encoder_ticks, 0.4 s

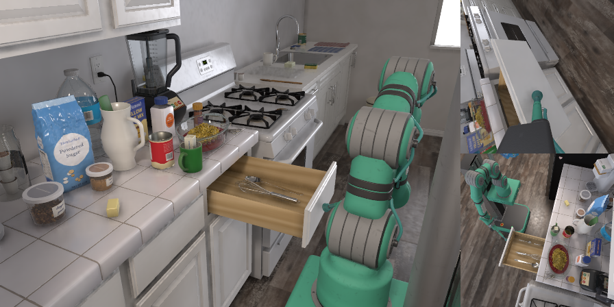R joints 96 13 46 104 86 56 -85, 232 -500 800, 69 -40 -60, -52 30 -80, 40. Torso joints 529. Camera 1 684 1553, 42 -81 -42, -89 -45 -2
3141,2196,2575,3236,3025,2686,1082,40,529

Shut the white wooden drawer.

3116,2189,2581,3238,3055,2679,1080,40,529
